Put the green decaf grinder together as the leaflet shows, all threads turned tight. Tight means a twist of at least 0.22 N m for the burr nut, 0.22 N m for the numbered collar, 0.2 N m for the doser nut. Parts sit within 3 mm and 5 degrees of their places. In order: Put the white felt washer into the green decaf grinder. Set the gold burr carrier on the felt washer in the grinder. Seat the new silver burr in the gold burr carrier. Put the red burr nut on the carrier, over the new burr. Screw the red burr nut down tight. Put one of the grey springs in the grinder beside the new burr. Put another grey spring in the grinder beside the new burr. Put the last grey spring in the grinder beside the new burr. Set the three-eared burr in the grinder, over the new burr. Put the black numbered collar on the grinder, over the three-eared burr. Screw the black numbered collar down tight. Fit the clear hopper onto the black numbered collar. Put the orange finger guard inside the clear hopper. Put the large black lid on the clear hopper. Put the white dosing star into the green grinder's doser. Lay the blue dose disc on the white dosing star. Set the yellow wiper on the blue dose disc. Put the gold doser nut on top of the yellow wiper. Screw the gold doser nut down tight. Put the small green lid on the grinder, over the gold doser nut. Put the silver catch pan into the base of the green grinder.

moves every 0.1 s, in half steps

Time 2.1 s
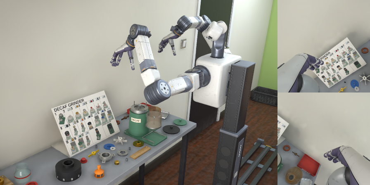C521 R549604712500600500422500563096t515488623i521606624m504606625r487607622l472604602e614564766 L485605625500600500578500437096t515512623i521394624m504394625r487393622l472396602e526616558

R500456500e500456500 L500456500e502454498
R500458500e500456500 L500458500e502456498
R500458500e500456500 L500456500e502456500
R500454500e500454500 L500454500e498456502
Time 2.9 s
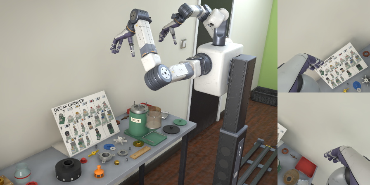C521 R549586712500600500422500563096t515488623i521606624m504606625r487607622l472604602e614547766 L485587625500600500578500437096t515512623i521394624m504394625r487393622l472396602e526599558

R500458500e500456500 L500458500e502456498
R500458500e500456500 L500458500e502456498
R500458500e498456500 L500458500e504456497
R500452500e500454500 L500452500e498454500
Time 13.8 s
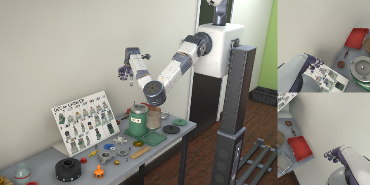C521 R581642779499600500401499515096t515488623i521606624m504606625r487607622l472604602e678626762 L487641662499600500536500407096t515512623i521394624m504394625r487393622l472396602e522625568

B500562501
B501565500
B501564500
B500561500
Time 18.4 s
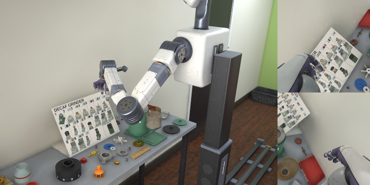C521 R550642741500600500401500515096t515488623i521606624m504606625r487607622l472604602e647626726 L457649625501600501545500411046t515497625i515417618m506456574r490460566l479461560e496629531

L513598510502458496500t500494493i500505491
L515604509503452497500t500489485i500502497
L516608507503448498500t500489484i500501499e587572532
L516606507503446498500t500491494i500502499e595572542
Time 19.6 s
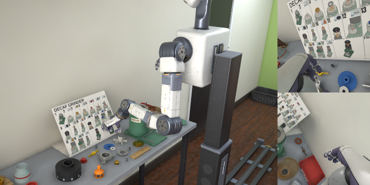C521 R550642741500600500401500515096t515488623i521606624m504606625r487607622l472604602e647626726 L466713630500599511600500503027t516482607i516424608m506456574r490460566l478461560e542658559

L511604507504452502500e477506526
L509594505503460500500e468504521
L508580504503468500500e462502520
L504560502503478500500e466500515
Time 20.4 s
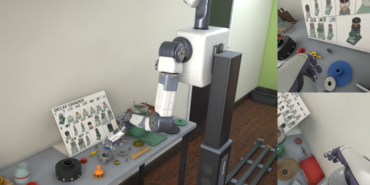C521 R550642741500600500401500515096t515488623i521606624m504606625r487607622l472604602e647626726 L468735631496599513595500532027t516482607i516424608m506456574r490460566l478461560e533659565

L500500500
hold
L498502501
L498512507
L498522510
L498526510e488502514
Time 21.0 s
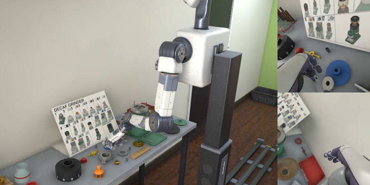C521 R550642741500600500401500515096t515488623i521606624m504606625r487607622l472604602e647626726 L468737632496599513595500532027t516482607i516424608m506456574r490460566l478461560e533659567

L498522504e485500507
L500514500e488498502
hold
hold
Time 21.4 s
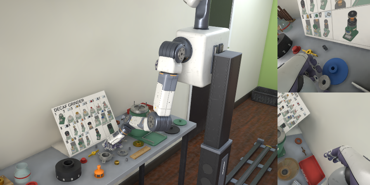C521 R550642741500600500401500515096t515488623i521606624m504606625r487607622l472604602e647626726 L467740633496599513595500532027t516482607i516424608m506456574r490460566l478461560e531659568

hold
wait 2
L500502500
hold
L500502500
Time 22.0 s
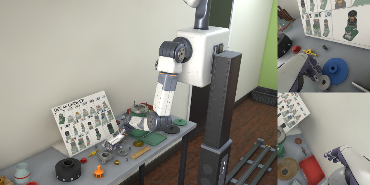C521 R550642741500600500401500515096t515488623i521606624m504606625r487607622l472604602e647626726 L467740633496599513595500532027t516482607i516424608m506456574r490460566l478461560e531659568

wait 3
L500502500
Lt501495500i501505500
L500502500
Li501505500
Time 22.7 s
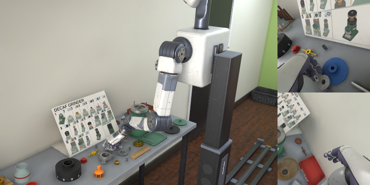C521 R550642741500600500401500515096t515488623i521606624m504606625r487607622l472604602e647626726 L467741633496599513595500532024t517480607i517427608m506456574r490460566l478461560e531659568

Li500505500
Li500505500
Lt500499499i501505500
Lt500497500i501505500
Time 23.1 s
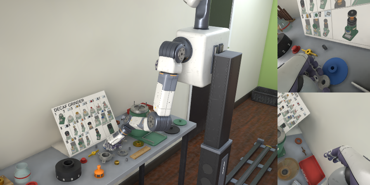C521 R550642741500600500401500515096t515488623i521606624m504606625r487607622l472604602e647626726 L467741633496599513595500532017t517477607i517434608m506456574r490460566l478461560e531659568

Lt500496500i500505500
Lt500499500i500501500
L500502500t500497498i500503498m500500499r500500499l501500499
Lt500495498i501505497m500500497r500500497l501500497
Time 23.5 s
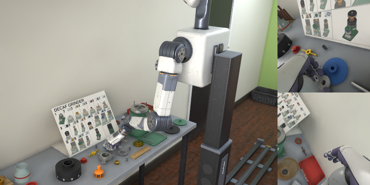C521 R550642741500600500401500515096t515488623i521606624m504606625r487607622l472604602e647626726 L467741633496599513595500532016t517476607i517434608m506456574r490460566l479461559e531659568

Lt500496498
Li501505498m500500497r500500497l501500497
Lm500500497r500500497l500500498
Lm500500497l500500498
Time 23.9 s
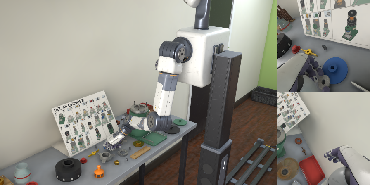C521 R550642741500600500401500515096t515488623i521606624m504606625r487607622l472604602e647626726 L468741633496599513595500532015t518475607i517434608m506456570r491460562l479461556e531659568

Lm500500497r500500497l500500498
hold
L500500500t499497498m500500497r499500497l500499498
L500494500
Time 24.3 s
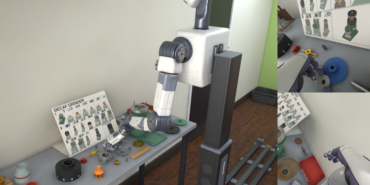C521 R550642741500600500401500515096t515488623i521606624m504606625r487607622l472604602e647626726 L468741633496599513595500532015t518475607i517433608m506456567r491460559l479460554e531659568

L500484500m500500497r500499498l500499498
L502462506500508500500
L510434515500520500500
L522408534497534500500m500499499r499499499l500499499
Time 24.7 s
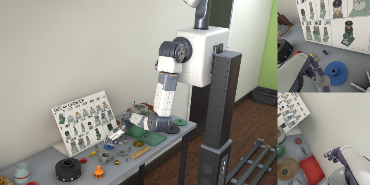C521 R550642741500600500401500515096t515488623i521606624m504606625r487607622l472604602e647626726 L469732635497599513597500524015t517475607i517433608m506456564r491459557l479459552e531659564

L534390549494548499500e477488459
L544384565494558499500e464486468
L549388571494564499500r500498499e454486478
L553392578494570499500
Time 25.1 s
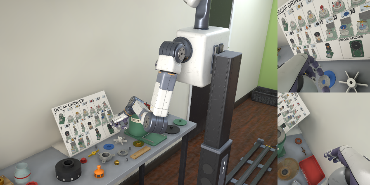C521 R550642741500600500401500515096t515488623i521606624m504606625r487607622l472604602e647626726 L476712645500600510600500491015t517475607i517433608m506455563r490458556l478458551e526656558

L555396581494574499500
L558400585494574502500
L561404589494574502500
L564410592495572504500e435488557
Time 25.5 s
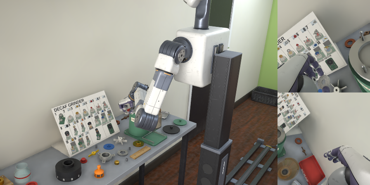C521 R550642741500600500401500515096t515488623i521606624m504606625r487607622l472604602e647626726 L489690663503600504580500440015t517475607i517433608m506455563r490457556l478458551e515654562

L566416596497570502500e438486573
L567428597497564502500
L569446599497556503500
L559482583498546501500
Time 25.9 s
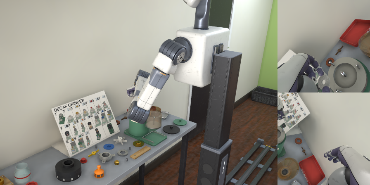C521 R550642741500600500401500515096t515488623i521606624m504606625r487607622l472604602e647626726 L502678682501600500549500413015t517475607i517433608m506455563r490457556l478458551e505652578

L546520563498536501500
L526546536500522500500
L512550516501512502500
L501536502
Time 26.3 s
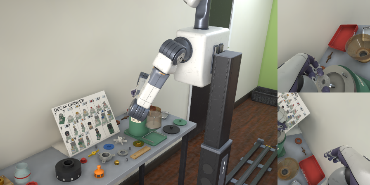C521 R550642741500600500401500515096t515488623i521606624m504606625r487607622l472604602e647626726 L507685688500600500536500407015t517475607i517433608m506455563r490457556l478458551e505652585

hold
L499506498
hold
hold
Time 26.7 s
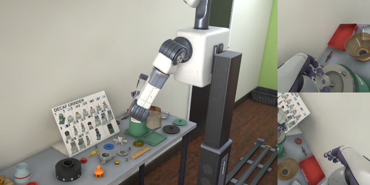C521 R550642741500600500401500515096t515488623i521606624m504606625r487607622l472604602e647626726 L507687688500600500536500407015t517475607i517433608m506455563r490457556l478458551e506652584

hold
L499502498499500498500
hold
L500506500
L500510500
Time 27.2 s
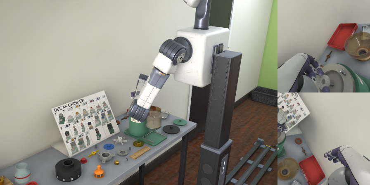C521 R550642741500600500401500515096t515488623i521606624m504606625r487607622l472604602e647626726 L507687688500600499536499407015t517475607i517433608m506455563r490457556l478458551e506652584

L502512499502502499500
L500512500
L500512500
L500512500
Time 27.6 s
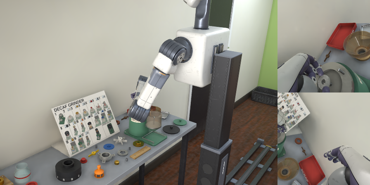C521 R550642741500600500401500515096t515488623i521606624m504606625r487607622l472604602e647626726 L507689688501600500535500406015t517475607i517433608m506455563r490457556l478458551e506652583

L501510502
L501512502
L500512500
L500512500
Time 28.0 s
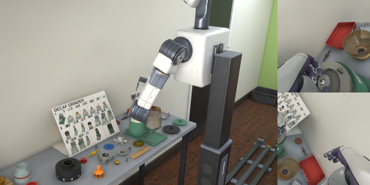C521 R550642741500600500401500515096t515488623i521606624m504606625r487607622l472604602e647626726 L507692688501600500535500406015t517475607i517433608m506455563r490457556l478458551e507653583

L499510498
L500510500
L500512500
L500512500
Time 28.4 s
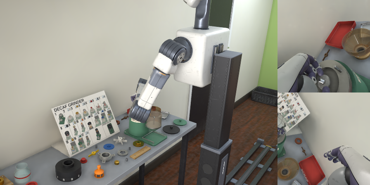C521 R550642741500600500401500515096t515488623i521606624m504606625r487607622l472604602e647626726 L507694688501600500535500406015t517475607i517433608m506455563r490457556l478458551e507653582

L500510500
L500506500t498497498
L500504500
L500506500
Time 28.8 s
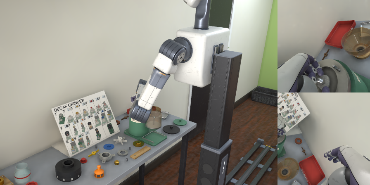C521 R550642741500600500401500515096t515488623i521606624m504606625r487607622l472604602e647626726 L507695688501600500535500406015t517475607i517433608m506455563r490457556l478458551e507653582

hold
L500500500
hold
hold
hold
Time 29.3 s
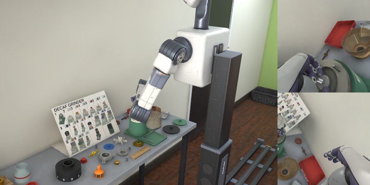C521 R550642741500600500401500515096t515488623i521606624m504606625r487607622l472604602e647626726 L507695688501600500535500406015t516475607i517433608m506455563r490457556l478458551e507653582

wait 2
Lt500498499
Lt500499499i501502499
Lt500501500i500499500
Lt499503500i499497500
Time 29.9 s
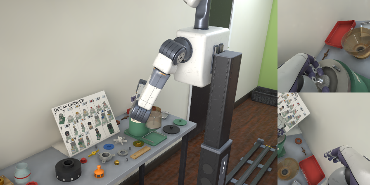C521 R550642741500600500401500515096t515488623i521606624m504606625r487607622l472604602e647626726 L507695688501600500535500406016t516475607i518433608m506455563r490457556l478458551e507653582

Lt499506501i499495500
Lt499504500
Lt500502500
Lt500501500
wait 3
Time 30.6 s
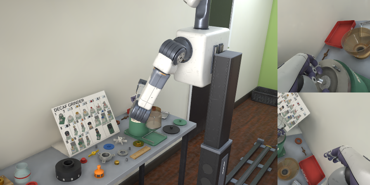C521 R550642741500600500401500515096t515488623i521606624m504606625r487607622l472604602e647626726 L507695688501600500535500406022t516479607i517428608m506455563r490457556l478458551e507653582

L500484500
L499462498t500504500i499496500m500500502r500501501l500501501
L499436496m500501505r500501502
L500422487t501502500m500500506r500502506l501502505
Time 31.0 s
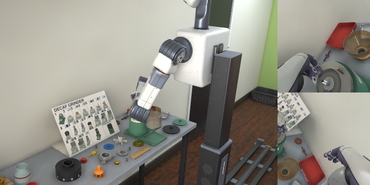C521 R550642741500600500401500515096t515488623i521606624m504606625r487607622l472604602e647626726 L507689687501600500535500406026t516482607i516425608m506456565r490458557l478459552e506653583

L501426456m500500506r500501504l501501504
L499440419m500500506l501502504
L500482388r500502503l500501504
L499522378500502500500t500497500i500503500m500501503r500501505l500500504
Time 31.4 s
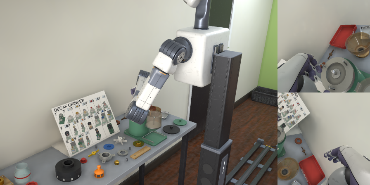C521 R550642741500600500401500515096t515488623i521606624m504606625r487607622l472604602e647626726 L507677675501600501535500406027t517482607i516424608m506456573r490460562l479461557e503651572

L499568390t500497499i501503499r500500504
L498598412t500496499i501504499m500500499r500499500l501499499
L500618436497502500500t500498499i500502499r500499499l501500499e518482424
L500628452t500501500i500499500m500500499r500500501
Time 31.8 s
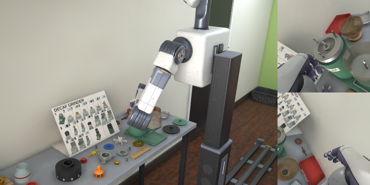C521 R550641741500600500401500515096t515488623i521606624m504606625r487607622l472604602e647626726 L507694656501600500534500406021t517478606i517428607m506456573r490460564l479461558e506647550

L501634466500502500500t500503500i500497500m500500501l500500501
L500638474500502500500t500503501i500497501
L499630483l500500501
L500616490500502500500
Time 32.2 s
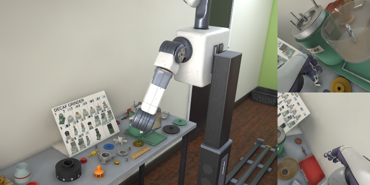C521 R550642741500600500401500515096t515488623i521606624m504606625r487607622l472604602e647626726 L507717651501600499533499406025t517481606i517425608m506456574r490460566l479461559e512648548

L501590494
L500562500
L500534500
hold
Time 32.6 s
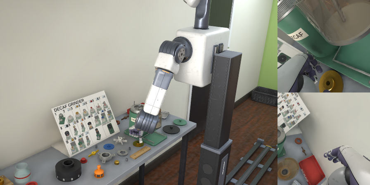C521 R550642741500600500401500515096t515488623i521606624m504606625r487607622l472604602e647626726 L507734650501600499532499405025t516481607i517425608m506456574r490460566l479461559e515651552

hold
hold
hold
L500514503501500502500
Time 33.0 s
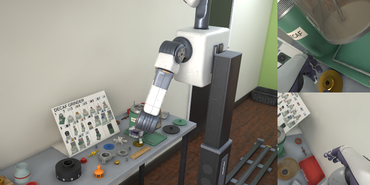C521 R550642741500600500401500515096t515488623i521606624m504606625r487607622l472604602e647626726 L507734650501600500532499405025t516481607i517425608m506456574r490460566l479461559e515651552

L500526503
L501532502
L500526500
L500516500
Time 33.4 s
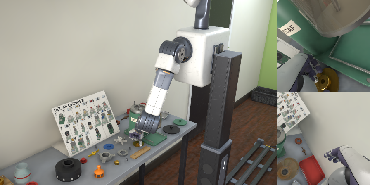C521 R550642741500600500401500515096t515488623i521606624m504606625r487607622l472604602e647626726 L507740650500600500532500405025t516481607i517425608m506456574r490460566l479461559e517653554

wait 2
Li499499500
hold
L500502500t500495500i500505500
L500502500
hold
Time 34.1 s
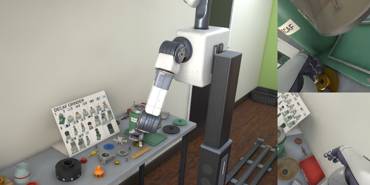C521 R550642741500600500401500515096t515488623i521606624m504606625r487607622l472604602e647626726 L507740650500600500532500405020t517478607i517429607m506456574r490460566l479461559e517653554

Li500505500
Lt500504500
L500502500i501505501
Lt500502499i500500501
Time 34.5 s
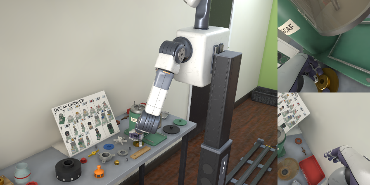C521 R550642741500600500401500515096t515488623i521606624m504606625r487607622l472604602e647626726 L507740650500600500532500405020t516480607i517433608m506456574r490460566l479461559e517653554

Lt500496499i500502499r500500499
Lt501492499i501504498m500500497r500500497l500500497
Lt501491498i501506497l501500497
Lm500500497r500500497
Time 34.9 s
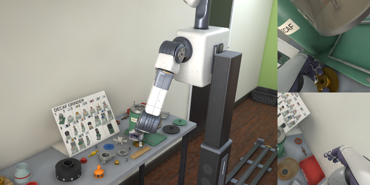C521 R550642741500600500401500515096t515488623i521606624m504606625r487607622l472604602e647626726 L507740650500600500532500405016t517476606i518434607m506456572r490460564l479461557e517653554

L500502500t500492498i501508497m500500497r500500497l501499498
Lt500493498m500500497l500500498
Lm500500497r500500497l500500498
Lm500500497r500500497l500500498
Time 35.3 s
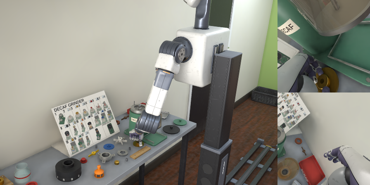C521 R550642741500600500401500515096t515488623i521606624m504606625r487607622l472604602e647626726 L507740650500600500532500405015t517475606i517433607m506456568r490460561l479461555e517653554

hold
Lm500500497r500499498l500499498
hold
hold
L500492500m500499498r499499498l500499499
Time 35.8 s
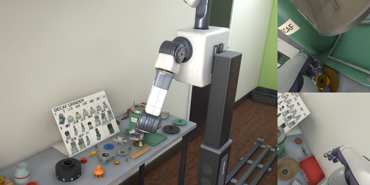C521 R550642741500600500401500515096t515488623i521606624m504606625r487607622l472604602e647626726 L507740650500600500532500405015t518475606i517433607m506456564r491459558l479459552e517653554

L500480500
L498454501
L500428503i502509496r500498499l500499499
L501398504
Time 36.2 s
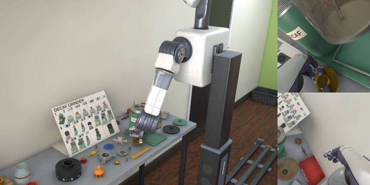C521 R550642741500600500401500515096t515488623i521606624m504606625r487607622l472604602e647626726 L507735650500600500532500405016t518475607i517433608m506455563r490458556l478459551e516651551

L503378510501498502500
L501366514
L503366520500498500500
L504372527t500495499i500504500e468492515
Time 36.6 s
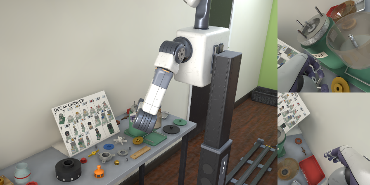C521 R550642741500600500401500515096t515488623i521606624m504606625r487607622l472604602e647626726 L507711652499600501533501406007t517470605i519441604m506455563r490457556l478458551e512648547

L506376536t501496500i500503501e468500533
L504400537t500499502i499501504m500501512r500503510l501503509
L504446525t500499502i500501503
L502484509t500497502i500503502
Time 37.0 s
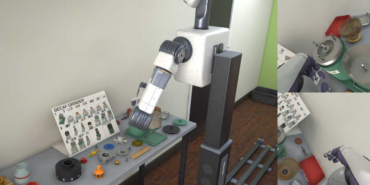C521 R550642741500600500401500515096t515488623i521606624m504606625r487607622l472604602e647626726 L508689659500600501534501406001t518466606i519443608m506457572r490460563l479461557e507649553

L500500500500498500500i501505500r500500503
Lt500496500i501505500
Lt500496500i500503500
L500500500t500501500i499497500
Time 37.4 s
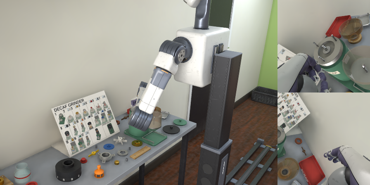C521 R550642741500600500401500515096t515488623i521606624m504606625r487607622l472604602e647626726 L508689659500600501534501406000t518462607i519448608m506456575r490460566l479461560e508649553

L499504498t499514500i498482500
L498512494t498520500i497477499
L494524487t499515500
L492536483500498500500t500508500
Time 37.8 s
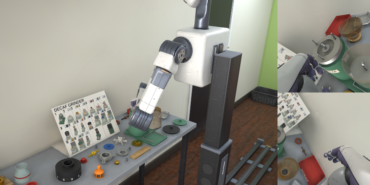C521 R550642741500600500401500515096t515488623i521606624m504606625r487607622l472604602e647626726 L508690658500600500534501406019t516477607i517430608m506456575r490460566l479461560e508648552

L491548482500496500500
L492560481500496500500t500502499
L493568482500494500500
L493572485500494500500
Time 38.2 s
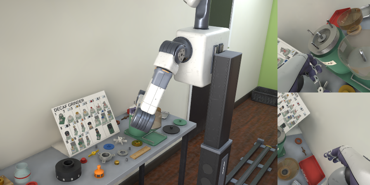C521 R550642741500600500401500515096t515488623i521606624m504606625r487607622l472604602e647626726 L506702654500600500537500407026t517482606i516425607m506456575r490460566l479461560e511648548

L494574487500494500500
L496576488500494500500
L497576493500494500500
L498576494500494500500
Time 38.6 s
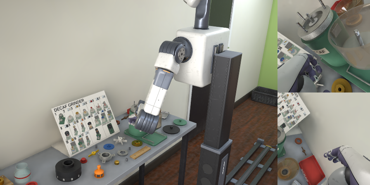C521 R550642741500600500401500515096t515488623i521606624m504606625r487607622l472604602e647626726 L505717652500600500541500409026t517482606i516425607m506456575r490460566l479461560e516650549

L499570496
L499562496500496500500
L499550498500496500500
L499540498
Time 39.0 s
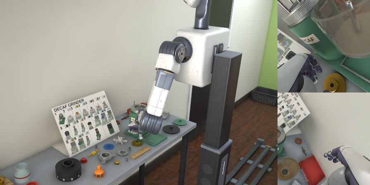C521 R550642741500600500401500515096t515488623i521606624m504606625r487607622l472604602e647626726 L505728651500600500543500410026t517482606i516425607m506456575r490460566l479461560e520653551

L500530500e506506511
L500522500500498500500e502504509
L500512500
L500506500
